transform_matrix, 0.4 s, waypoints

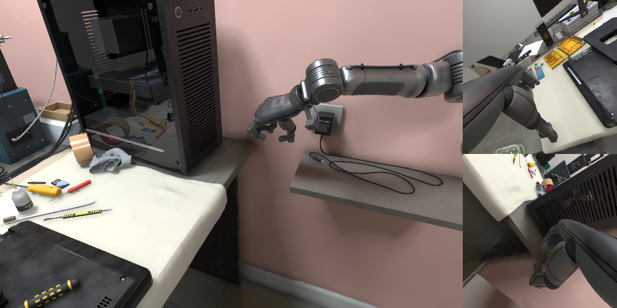R 422 -567 115, 6 -39 -92, 100 6 4, 21, tips 20 26 128, 21 79 130, 7 52 88, -12 48 79, -25 47 71. L 689 495 266, 0 0 -100, -100 0 0, 114, tips 18 13 147, 25 -124 148, 5 -124 149, -15 -125 145, -33 -123 122. Camera 278 158 522, 30 -80 -52, -94 -33 -3
right matrix: -0.045 0.997 0.060 0.422 0.918 0.065 -0.392 -0.567 -0.395 0.038 -0.918 0.115; gripper: 0.021; thumb: 0.020 0.026 0.128; index: 0.021 0.079 0.130; middle: 0.007 0.052 0.088; ring: -0.012 0.048 0.079; little: -0.025 0.047 0.071
left matrix: 0.000 -1.000 -0.002 0.689 -1.000 0.000 0.000 0.495 0.000 0.002 -1.000 0.266; gripper: 0.114; thumb: 0.018 0.013 0.147; index: 0.025 -0.124 0.148; middle: 0.005 -0.124 0.149; ring: -0.015 -0.125 0.145; little: -0.033 -0.123 0.122

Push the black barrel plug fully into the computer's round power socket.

right matrix: -0.149 0.985 0.087 0.341 0.823 0.172 -0.541 -0.597 -0.548 -0.009 -0.836 0.083; gripper: 0.007; thumb: 0.020 0.039 0.125; index: 0.022 0.069 0.126; middle: 0.007 0.052 0.085; ring: -0.012 0.048 0.076; little: -0.025 0.047 0.069
